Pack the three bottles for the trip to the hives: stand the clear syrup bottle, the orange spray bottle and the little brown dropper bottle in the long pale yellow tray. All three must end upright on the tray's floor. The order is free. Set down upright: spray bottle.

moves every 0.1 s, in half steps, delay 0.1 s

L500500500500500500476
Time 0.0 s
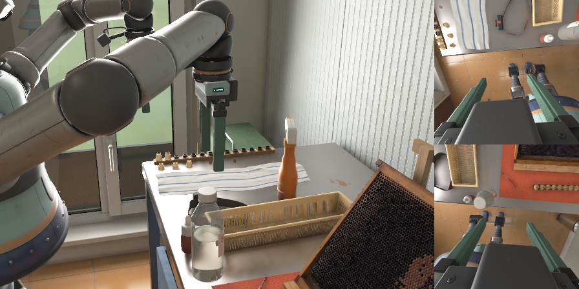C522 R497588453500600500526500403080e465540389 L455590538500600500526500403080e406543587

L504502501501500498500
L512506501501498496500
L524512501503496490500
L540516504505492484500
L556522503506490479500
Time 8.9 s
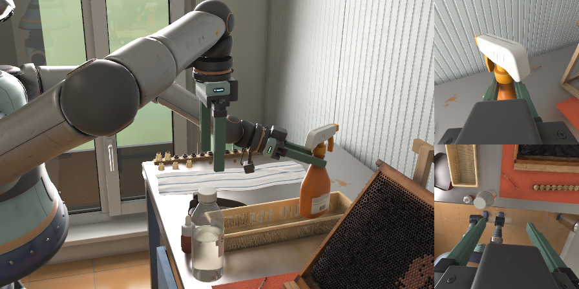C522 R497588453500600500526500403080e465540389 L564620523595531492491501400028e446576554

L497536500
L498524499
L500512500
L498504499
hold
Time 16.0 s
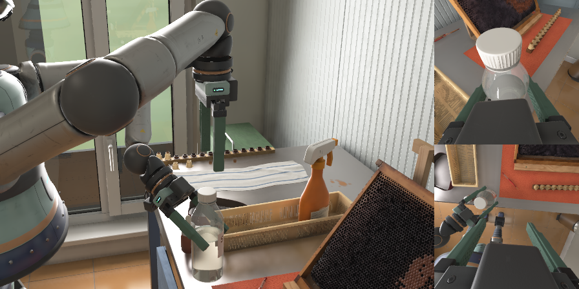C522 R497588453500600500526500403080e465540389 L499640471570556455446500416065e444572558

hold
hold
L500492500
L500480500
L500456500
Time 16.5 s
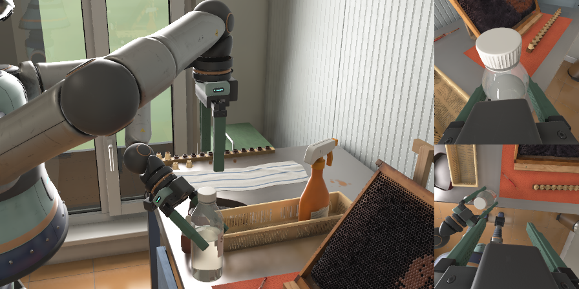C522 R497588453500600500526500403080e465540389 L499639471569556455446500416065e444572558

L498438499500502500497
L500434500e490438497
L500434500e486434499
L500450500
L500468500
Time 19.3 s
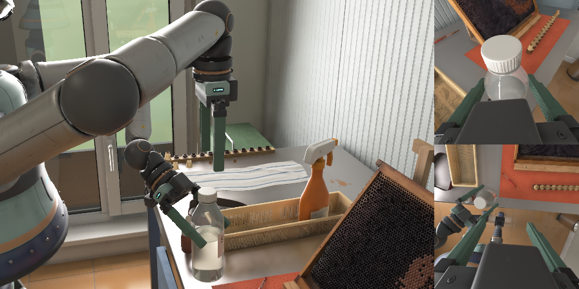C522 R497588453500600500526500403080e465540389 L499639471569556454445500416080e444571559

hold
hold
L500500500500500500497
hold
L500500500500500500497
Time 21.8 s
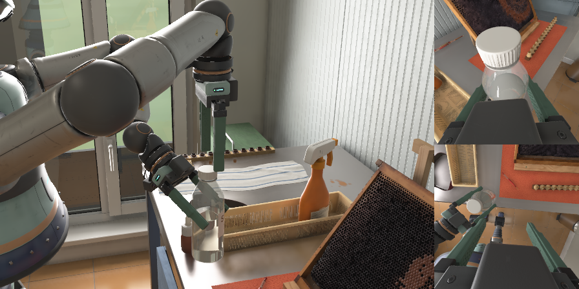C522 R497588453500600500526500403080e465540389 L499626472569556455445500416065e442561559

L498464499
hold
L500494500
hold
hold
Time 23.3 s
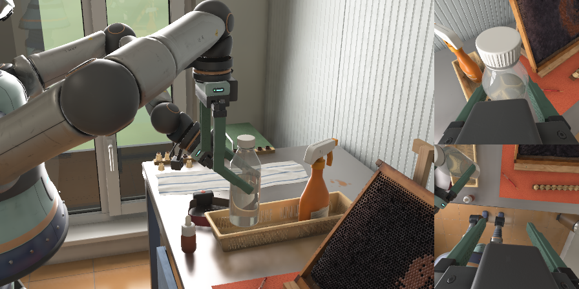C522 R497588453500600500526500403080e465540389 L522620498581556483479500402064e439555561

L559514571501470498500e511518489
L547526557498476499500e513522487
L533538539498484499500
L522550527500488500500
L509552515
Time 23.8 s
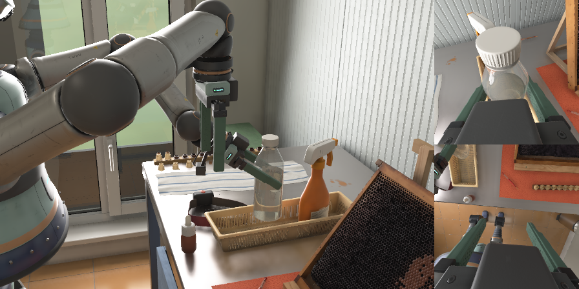C522 R497588453500600500526500403080e465540389 L535628514583556502502500400064e442561558

L500550503500498500500
L498540499
L498526499
L498512499500500500497
L498506499
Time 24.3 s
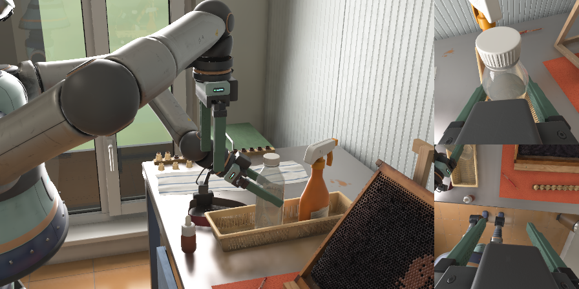C522 R497588453500600500526500403080e465540389 L536639515583556504504500400064e444570557

hold
hold
hold
hold
L497500500500500500516
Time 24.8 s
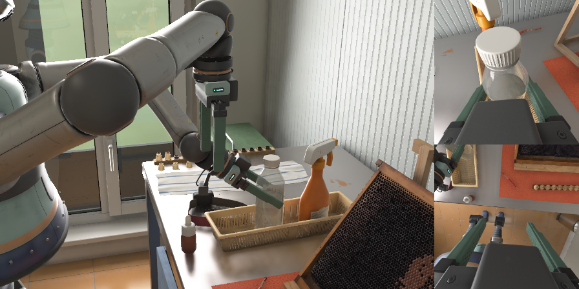C522 R497588453500600500526500403080e465540389 L536639515583556504504500400064e444571557

hold
hold
L500502500
hold
hold
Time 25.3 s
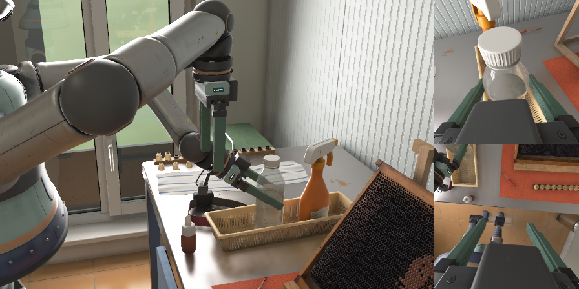C522 R497588453500600500526500403080e465540389 L536639515583556504504500400080e444571557

hold
hold
L493496499e499492502
L486490499e496484505
L474482500e493482512
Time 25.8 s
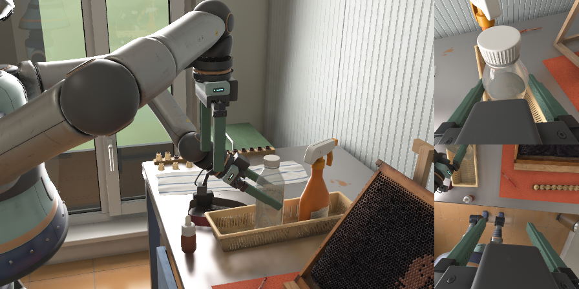C522 R497588453500600500526500403080e465540389 L535639515583556504504500400080e444570557

L463474499e487472520
L447466496
L434464494500500503500
L423468488500500510500e480456520
L416478485500500516478e480456515
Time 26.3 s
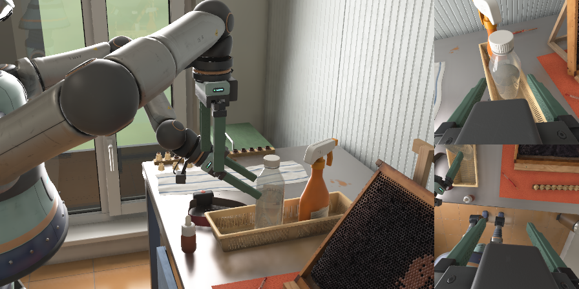C522 R497588453500600500526500403080e465540389 L521631514582557503504500400080e440563563

L412494477500500520500e486464505
L408508471499498527500e494470495
L407518466498498532500e500476487
L406526462498500534500e505482481
L408530461500500536500e508488476
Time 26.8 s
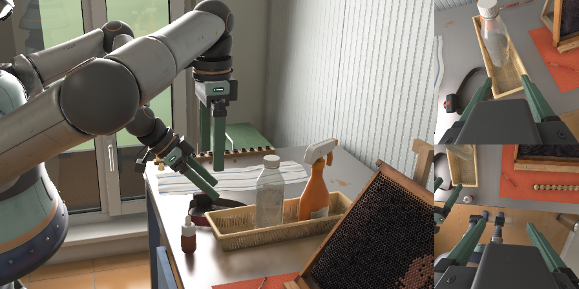C522 R497587453500600500526500403080e465540389 L496631506567575503505500400058e437554564

L417526463498500534500e509494479
L429520470498500529500e507498485
L440518476498500522500e507500485
L462512483499500514500
L477506490500500510500
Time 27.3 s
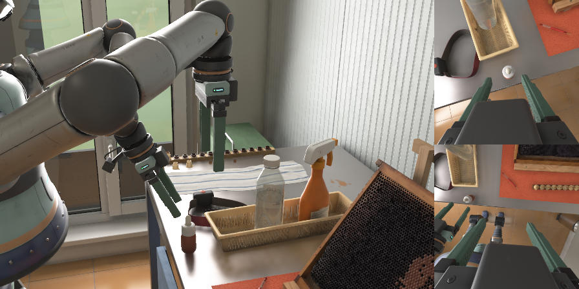C522 R497588453500600500526500403080e465540389 L476637498545589502505500400058e439552559

L488504496
hold
hold
hold
L504506501
L507514501
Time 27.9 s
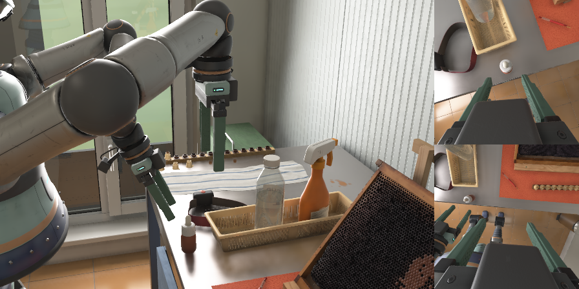C522 R497588453500600500526500403080e465540389 L474638497543590502505500400058e440552558

L513528500
L517542501
L524554501
L527560501
L527560501e514538488
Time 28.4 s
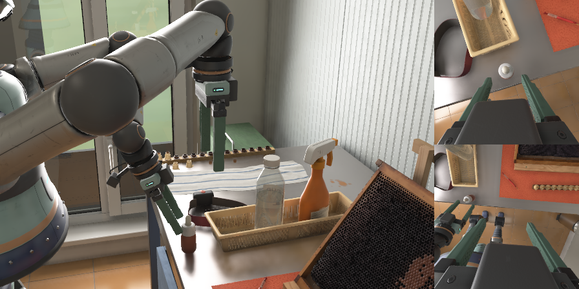C522 R497588453500600500526500403080e465540389 L479649497542591502505500400058e443559556

L524552501e511534489
L520542500e509528489
L514532501
L507520501499500502500
L504510501
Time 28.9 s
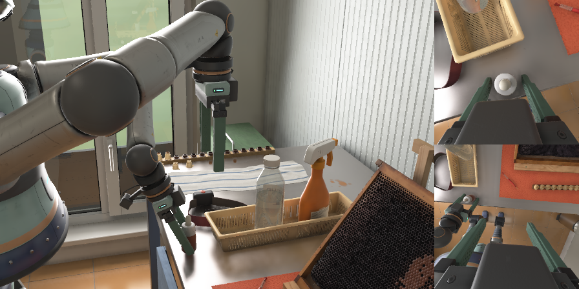C522 R497588453500600500526500403080e465540389 L485661497542591502505500400058e446568553

hold
hold
L498500499500500500460
L500500500500500500460
L500500500500500500460
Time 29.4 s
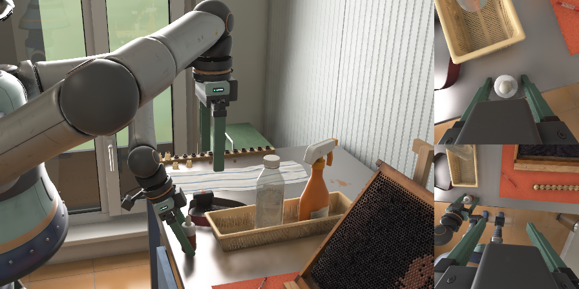C522 R497588453500600500526500403080e465540389 L485662498542591502505500400052e446569553

L500500500500500500460
L500500500500500500462
hold
hold
hold
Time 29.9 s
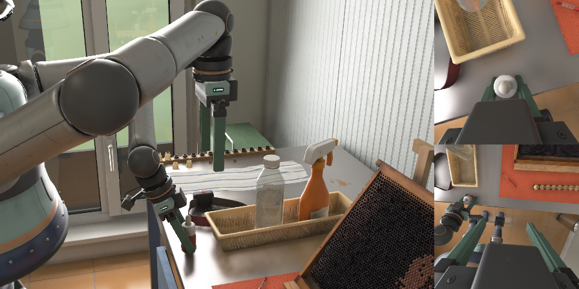C522 R497588453500600500526500403080e465540389 L485662498542591502505500400034e446569553

L500494500
L500484500
L500470500
L500456500
L500442500e489456507
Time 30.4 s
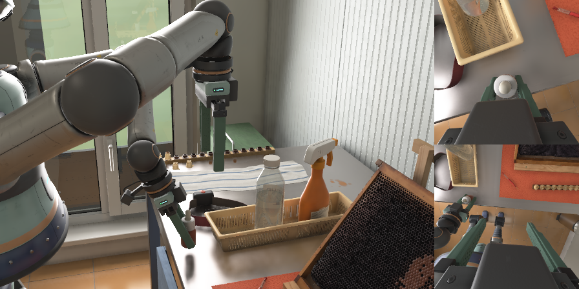C522 R497588453500600500526500403080e465540389 L485657497542591502505500400034e445567554

L500432500
L500434500
L500444500
L500460500
L500476500
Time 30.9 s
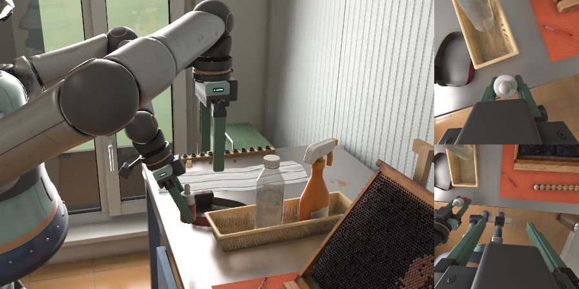C522 R497588453500600500526500403080e465540389 L485641497542591502505500400034e442556557

L500490500
hold
hold
L509500505500498500500
L521502509500496500500
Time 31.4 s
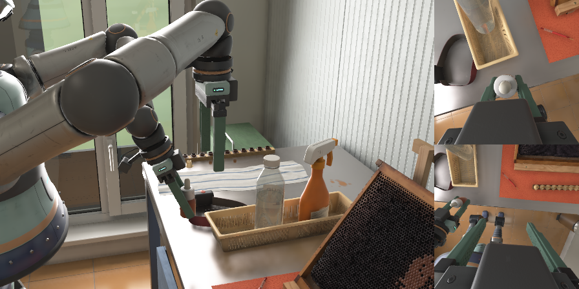C522 R497588453500600500526500403080e465540389 L485639497542591502505500400034e441555557

L537504514500492500500e504504495
L552506521500486500500e506506492
L570508527501482498500e511516486
L582512531500480497500e514524483
L579522532498480499500e516530480
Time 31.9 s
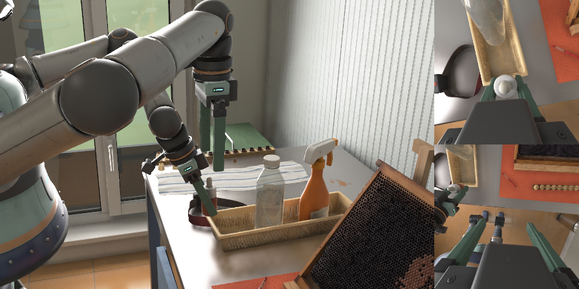C522 R497588453500600500526500403080e465540389 L499640503541591507517500401034e443557555

L569532526500482500500
L549544518501488498500
L533554513501492498500
L518556506
L506554502
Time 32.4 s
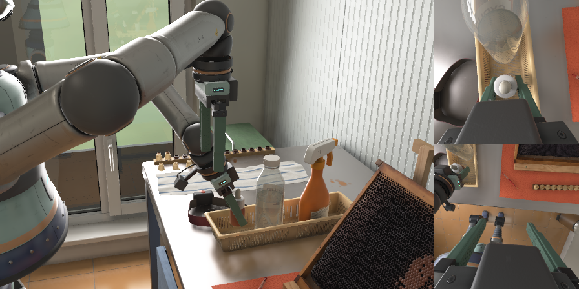C522 R497588453500600500526500403080e465540389 L514652509540591513530500405034e447567549

L500542500
L498528499e503514492
L498516499e501504496
L500508500e500504500
L500504500
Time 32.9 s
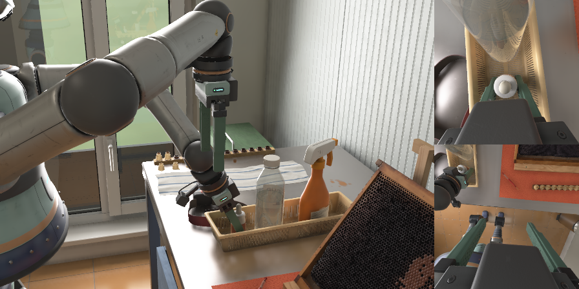C522 R497588453500600500526500403080e465540389 L514661509540591513529500404034e448573547

hold
hold
hold
L500500500500500500513
hold
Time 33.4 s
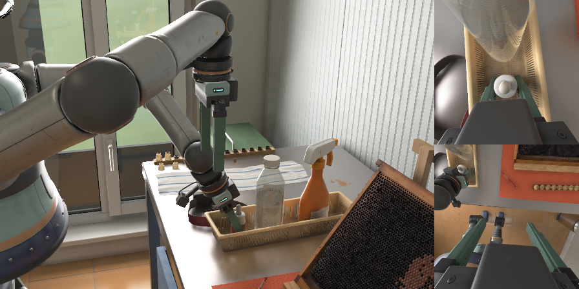C522 R497588453500600500526500403080e465539389 L514661509540591513529500404034e448574547

hold
hold
L500498500
L497494500
L494486498
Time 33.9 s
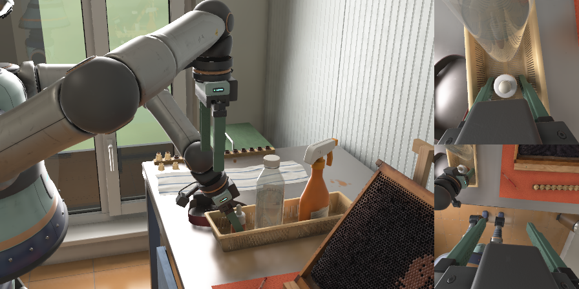C522 R497588453500600500526500403080e465539389 L514661509540591513529500404047e448574547

L488470496
L479454494
L473438492
L471428492e488446516
L471418492e485442516
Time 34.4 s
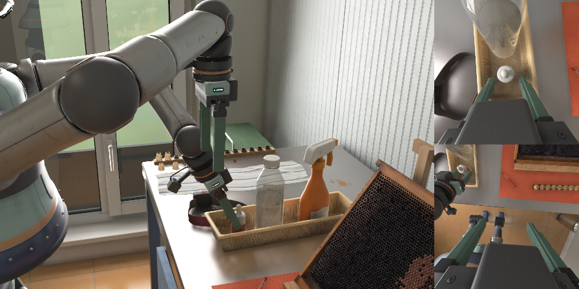C522 R497588453500600500526500403080e465539389 L509649507541590513529500404047e447567551

L473418492e485448513
L481426495e485456509
L488442496e488466506
L494460498
L498476499
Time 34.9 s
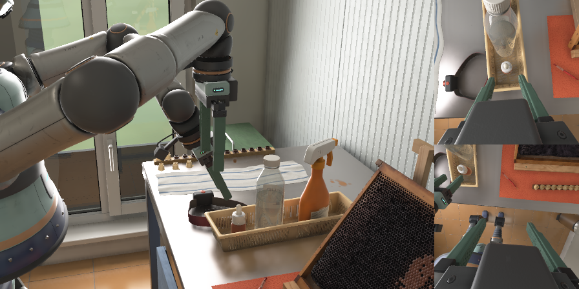C522 R497588453500600500526500403080e465539389 L504629506541590513529500404047e443554554

L500488500
L502496501
hold
hold
hold
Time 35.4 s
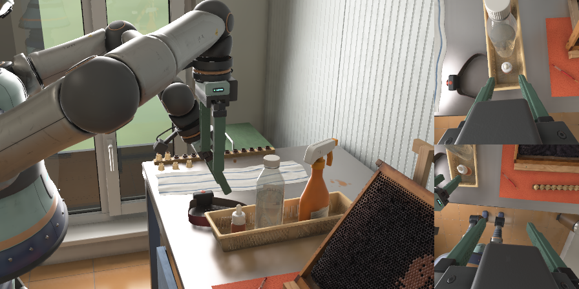C522 R497588453500600500526500403080e465539389 L504627506540591513529500404047e442552554

hold
hold
hold
hold
hold
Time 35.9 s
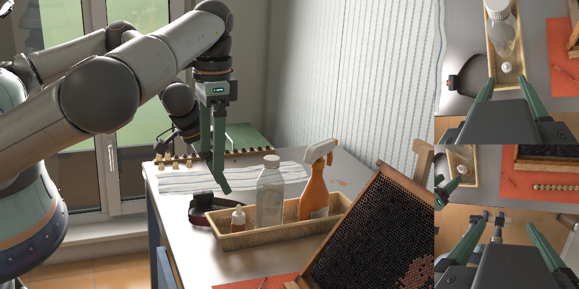C522 R497588453500600500526500403080e465539389 L504627506540591513529500404047e442552554

done
